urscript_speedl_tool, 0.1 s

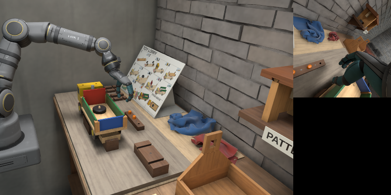R -69 409 907, 0 100 1, 78 0 -62, 38, tips 12 14 105, 20 65 105, 5 65 105. Camera 576, 2 41 91, 100 -6 0

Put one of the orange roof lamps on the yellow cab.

speedl(in_tool([0.182, -0.060, 0.146, -0.01, -0.01, -0.63]), a=5)
rq_move(134)
set_thumb([0.000, 0.000, 0.000])
set_index([0.000, 0.000, 0.000])
set_middle([0.000, 0.000, 0.000])
